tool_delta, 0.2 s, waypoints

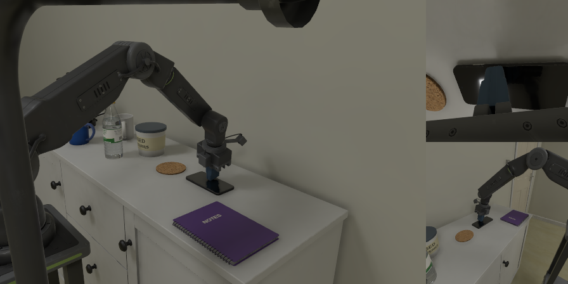R 11 438 990, -1 96 27, 70 20 -69, 0. Camera 464, 1 32 95, 100 -3 0

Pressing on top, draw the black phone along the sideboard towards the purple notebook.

R478500502500499500501
